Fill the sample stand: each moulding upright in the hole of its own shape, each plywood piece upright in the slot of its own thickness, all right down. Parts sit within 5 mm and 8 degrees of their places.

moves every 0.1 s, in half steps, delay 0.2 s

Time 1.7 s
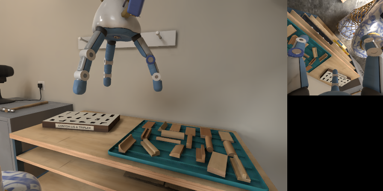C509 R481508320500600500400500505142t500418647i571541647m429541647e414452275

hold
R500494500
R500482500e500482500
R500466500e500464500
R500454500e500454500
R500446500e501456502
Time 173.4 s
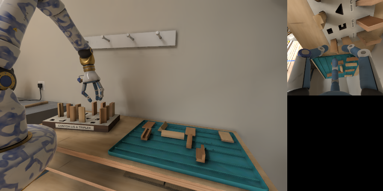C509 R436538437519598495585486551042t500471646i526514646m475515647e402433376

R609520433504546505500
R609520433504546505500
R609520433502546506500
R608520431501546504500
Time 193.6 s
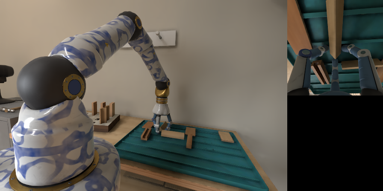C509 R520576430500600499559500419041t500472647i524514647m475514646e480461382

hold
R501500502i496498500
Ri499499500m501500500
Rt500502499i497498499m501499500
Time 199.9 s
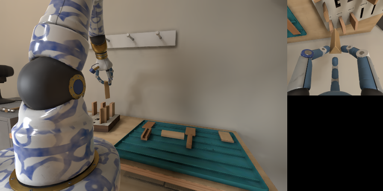C509 R441514458507586551437464569032t500476647i522513647m480512645e454432353

R446528500501482491500
R471534499
R490522497500500500500
hold
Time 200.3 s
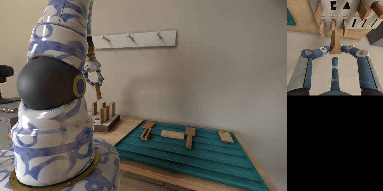C509 R427517459507584553420473553032t500476647i522513647m480512645e450433355

R502500499
hold
R498500501t500503499i496495498m502499500
R490498502t500505498i494494497m504498499
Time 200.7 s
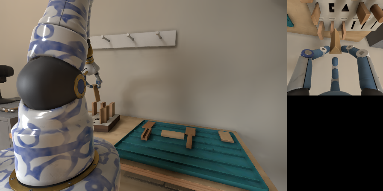C509 R426520458507584553420473553032t500476647i522513647m480512645e449433356

R481502506497500499500
R468526511479500502500t500506498i493494497m504498499
R460556514459502506500t500506498i494494497
R463578515447502508500
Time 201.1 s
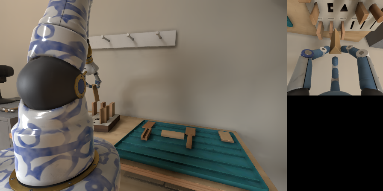C509 R424520459507585553420474553029t500476647i521513646m482510645e448434357

R470584512449500507500e504590608
R481572506467500504500
R493554503488500503500
R497526499
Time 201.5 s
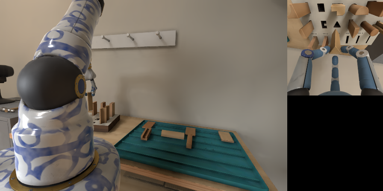C509 R416535461504598522421490560027t500477647i520513646m485509644e449449378

R499508498
hold
hold
hold
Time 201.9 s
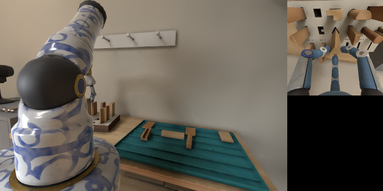C509 R415543461503599516421492561027t500477647i520513646m485509644e448453382

R502502499500498500500i495492497
R501508497500496500500
R501510497
R499508498
